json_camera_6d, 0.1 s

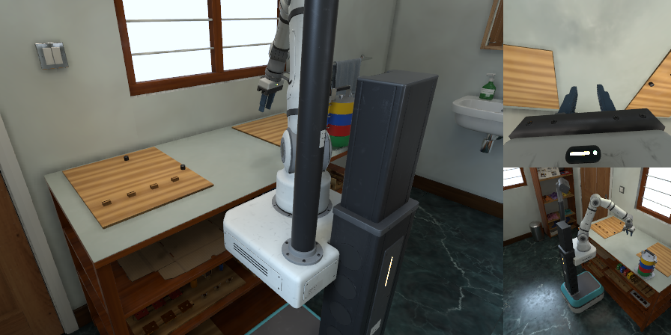R 54 -241 1251, -21 79 58, -59 36 -72, 37. Base. Camera 541, -1 -90 -43
{"arm": {"position": [0.054, -0.241, 1.251], "rotation": [0.777, 0.495, -0.389, -0.592, 0.365, -0.719], "gripper": 0.037}, "base": [0.000, 0.000, 0.000]}

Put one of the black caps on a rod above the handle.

{"arm": {"position": [0.000, -0.211, 1.239], "rotation": [0.808, 0.447, -0.383, -0.556, 0.366, -0.746], "gripper": 0.037}, "base": [0.000, 0.000, 0.000]}
